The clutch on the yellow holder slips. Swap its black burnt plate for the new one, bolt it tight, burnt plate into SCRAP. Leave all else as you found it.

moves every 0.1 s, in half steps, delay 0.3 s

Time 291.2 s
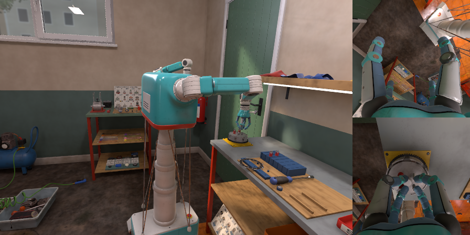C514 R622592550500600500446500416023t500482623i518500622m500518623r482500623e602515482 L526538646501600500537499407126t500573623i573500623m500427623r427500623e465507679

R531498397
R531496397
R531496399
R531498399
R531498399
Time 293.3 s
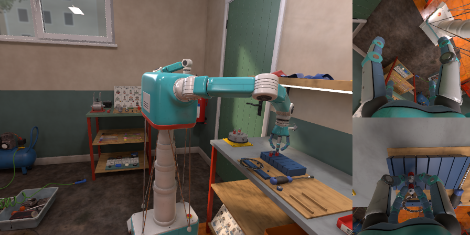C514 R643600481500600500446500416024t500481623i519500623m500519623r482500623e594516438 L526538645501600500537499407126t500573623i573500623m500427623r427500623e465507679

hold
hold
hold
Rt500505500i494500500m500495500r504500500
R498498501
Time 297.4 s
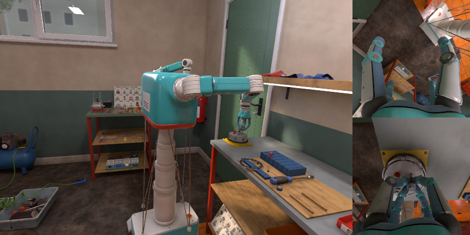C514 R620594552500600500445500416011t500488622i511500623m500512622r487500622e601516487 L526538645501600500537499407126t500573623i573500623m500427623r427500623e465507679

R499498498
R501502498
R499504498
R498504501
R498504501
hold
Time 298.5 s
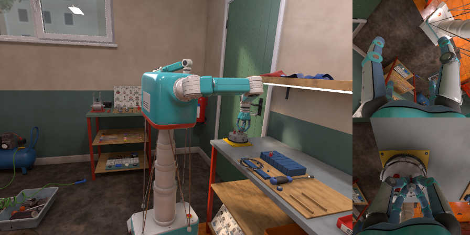C514 R620596552500600500446500416011t500488622i511500623m500512622r487500622e601518487 L526538646501600500537499407126t500573623i573500623m500427623r427500623e465507679

R498504501
R498508501
R498506501
R498506501
R498504501
R498504501
R498504501
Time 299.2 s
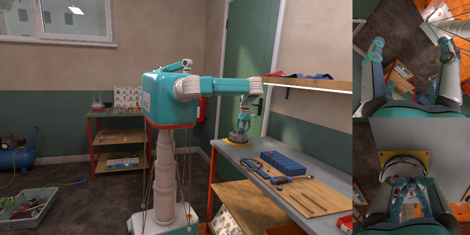C514 R620598552500600500446500416011t500488622i511500623m500512622r487500622e601519488 L526538646501600500537499407126t500573623i573500623m500427623r427500623e465507679

hold
hold
hold
Rt500502499i496500498m500497499r504500498
Rt500501500i499500500m500499500r501500500
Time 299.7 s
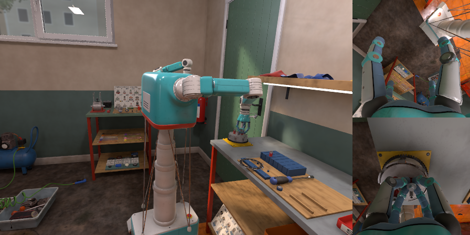C514 R620599552500600500445500416011t500488622i512500623m500512622r487500622e601520488 L526538646501600500537499407126t500573623i573500623m500427623r427500623e465507679

Rt500498500i502500500m500502500r498500500
Rt500497500i503500500m500503500r497500500
Rt500496500i504500500m500504500r496500500
Rt500493500i508500500m500507500r493500500
hold
Rt500496500r494500501
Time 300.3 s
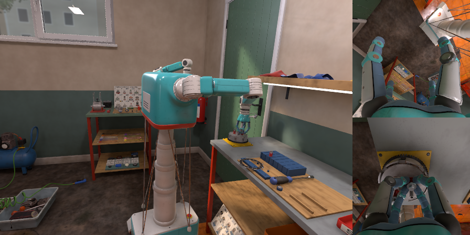C514 R620599552500600500446500416017t500485623i515500623m500515623r485500622e601520488 L526538646501600500537499407126t500573623i573500623m500427623r427500623e465507679

Rr495500501
R499498498r496500501
Rt500499500r496500501
hold
Rm500501501
Rr497500502
hold
R498492499i498500499m500498499r499500500
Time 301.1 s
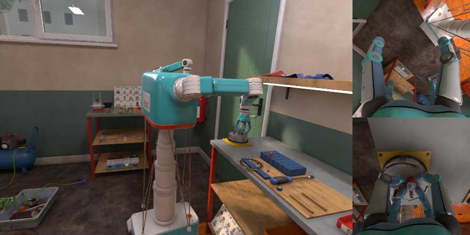C514 R620599552500600500446500416030t500478623i522500623m500522623r478500623e601520488 L526538646501600500537499407126t500573623i573500623m500427623r427500623e465507679

R498482499t500504498i493500497m500493497r505500498
R500472494t500506498i491500497m500491497r509500497
R503468482m500493497r508500497
R508472462t500497501i503500501m500502501r498500501
R511480438t500500501i499500500m500499500r502500500
R514488419t500499502i505500503m500504503r497500503
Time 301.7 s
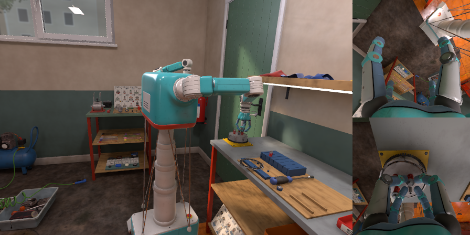C514 R620594550500600500446500416018t500483621i514500621m500515621r484500621e601517485 L526538646501600500537499407126t500573623i573500623m500427623r427500623e465507679

R518494403t500501500i499500500m500499500r502500500
R521496398t500499500i503500501m500503501r498500501
R520498394t500499501i502500501m500502501
R520498394t500500501
R520498394
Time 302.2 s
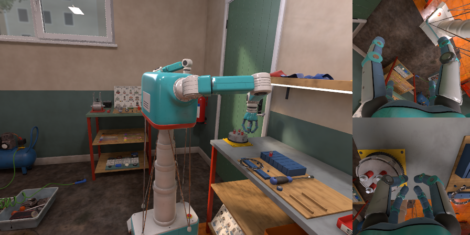C514 R626592525500600500445500416022t500481622i517500622m500517622r483500622e602513464 L526538645501600500537499407126t500573623i573500623m500427623r427500623e465507679

R520498394
R520498394
R519500399e472490437
R517502408e472490448
R515506421
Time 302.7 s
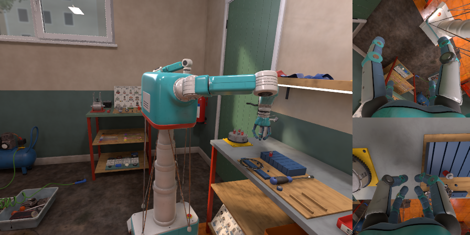C514 R630592498500600500446500416024t500482623i519500623m500519623r482500623e595511442 L526538646501600500537499407126t500573623i573500623m500427623r427500623e465507679

R513508436
R509506458
R501502483
R499498496
hold
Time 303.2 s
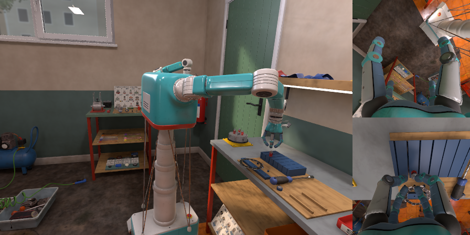C514 R634594479500600500446500416024t500482623i519500623m500519623r482500623e590510431 L526538645501600500537499407126t500573623i573500623m500427623r427500623e465508679

hold
R498510501
R496524501
R498534501
R498534499
R498528499
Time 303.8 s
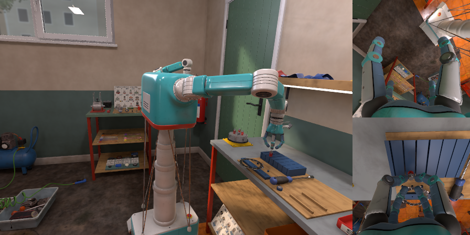C514 R634596479500600500446500416024t500482623i519500623m500519623r482500623e590511431 L525538646501600500537499407126t500573623i573500623m500427623r427500623e465508679

R498518501
R498508501
hold
hold
hold
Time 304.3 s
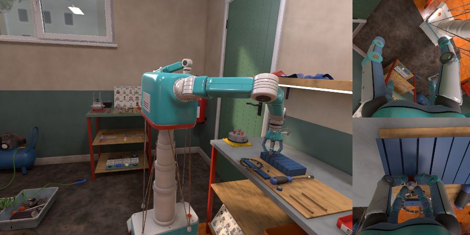C514 R634604479500600500446500416024t500482623i519500623m500519623r482500623e591515433 L526538645501600500537499407126t500573623i573500623m500427623r427500623e465508679

Rt500505500i495500500m500495500r504500501
hold
Rt500505500i495500500m500495500r505500500
Rt500503499i495500498m500495498r505500498
Rt500506497i491500496m500491496r509500496
Rt500501500i499500500m500499500r501500500
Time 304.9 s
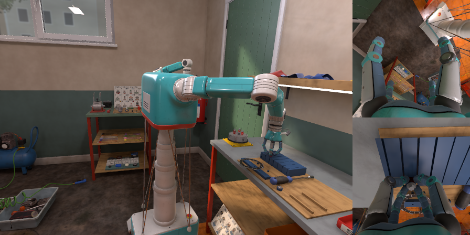C514 R634604479500600500446500416014t500487623i514500623m500514623r485500624e591515433 L526538646501600500537499407126t500573623i573500623m500427623r427500623e465508679

Rm500499500
hold
Rr501500500
R498492501m500498500
R498480501
R499466502r502500499
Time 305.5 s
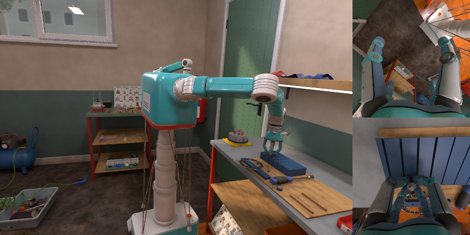C514 R634604479500600500446500416013t500487624i514500624m500514623r486500623e591515433 L526538646501600500537499407126t500573623i573500623m500427623r427500623e465508679

R496458509t500501499i498500499
R492456521m500498499
R486458537
R480464554
R476470569e516484533
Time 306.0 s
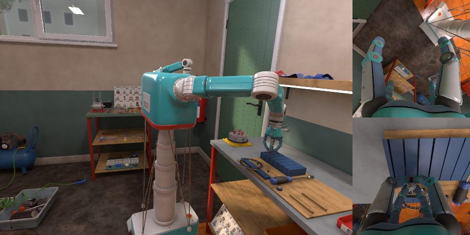C514 R633597480500600500446500416013t500487623i513500623m500514624r487500623e590511432 L526538645501600500537499407126t500573623i573500623m500427623r427500623e465508679

R475480578t500501499m500497498r502500499e521488544
R472486583
R470492584i498500499
R470494585
R469496588
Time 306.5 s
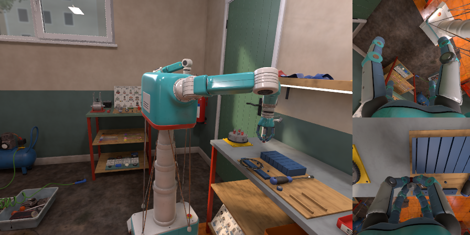C514 R628589498500600500446500416013t500487623i513500623m500513623r487500623e595508442 L526538646501600500537499407126t500573623i573500623m500427623r427500623e465508679

R470496585
R470496585
R469496586r502500499e512504571
R470496585t500502500e509504574
R471498581i498500499e505504574
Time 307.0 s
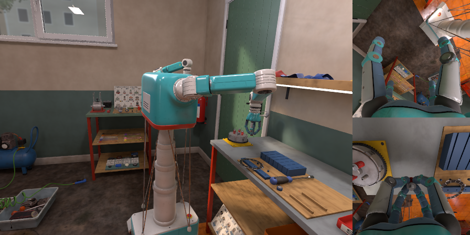C514 R619589524500600500446500416013t500487623i513500623m500513623r487500623e601510460 L526538646501600500537499407126t500573623i573500623m500427623r427500623e465508679

R473502572
R477506559m500497499
R486508544r503500499
R489512528
R494514514
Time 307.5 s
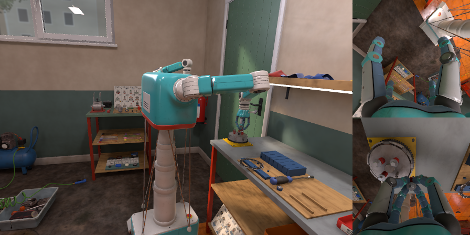C514 R613589544500600500446500416012t500487623i513500623m500513623r487500623e602512479 L526538646501600500537499407126t500573623i573500623m500427623r427500623e465508679

R497512505m500497499
R498508501i497500499
hold
Ri497500500
Rt500502499
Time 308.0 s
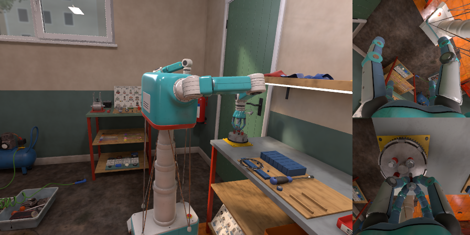C514 R611593550500600500445500416012t500487623i513500623m500513623r487500623e602515483 L526538646501600500537499407126t500573623i573500623m500427623r427500623e465508679

hold
Ri497500499
hold
Ri497500498
R498502499
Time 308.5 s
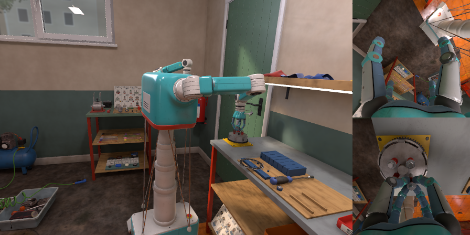C514 R611593550500600500446500416012t500487623i513500624m500513623r487500623e602515483 L526538646501600500537499407126t500573623i573500623m500427623r427500623e465508679

R498504501
R498504501
R500504500m500496498
R499504498
hold
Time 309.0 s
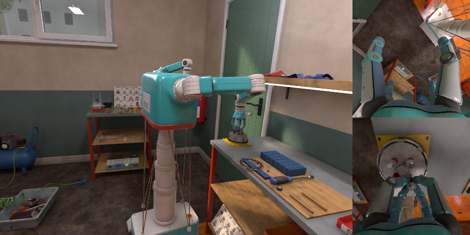C514 R611594550500600500446500416012t500487623i513500623m500513623r487500623e602516483 L526538646501600500537499407126t500573623i573500623m500427623r427500623e465508679

R498498499
Rt500501498
Ri498500498
hold
Rt500502499
